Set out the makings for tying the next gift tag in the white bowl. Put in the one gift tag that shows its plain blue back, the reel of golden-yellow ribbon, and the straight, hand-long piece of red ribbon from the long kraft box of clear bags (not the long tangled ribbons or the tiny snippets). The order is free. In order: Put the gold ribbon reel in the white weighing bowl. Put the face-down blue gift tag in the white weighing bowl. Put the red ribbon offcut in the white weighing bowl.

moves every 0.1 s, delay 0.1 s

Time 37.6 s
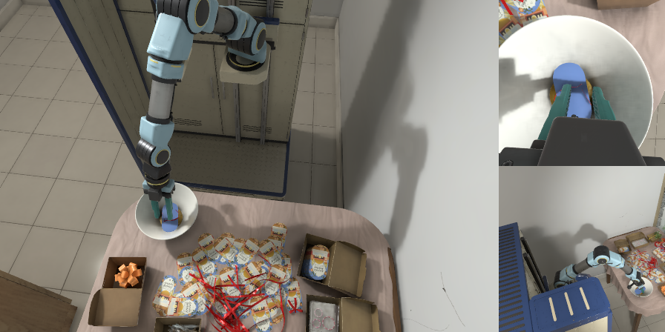C557 R434737356494594466401500516030e464611432

R500489500
R500480501
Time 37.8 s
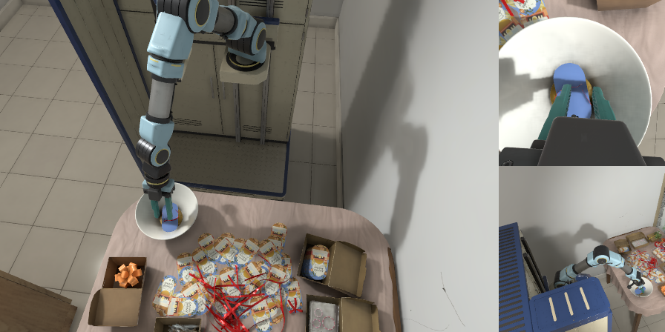C557 R434736356494594466401500516030e464611432

R500471501
R500463500
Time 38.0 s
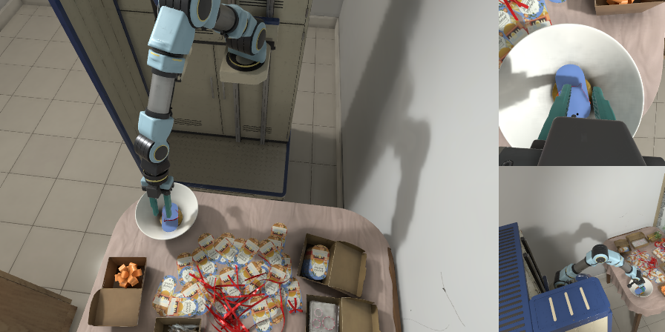C557 R434731356494594466401500517030e465608434

R500456500
R500456500
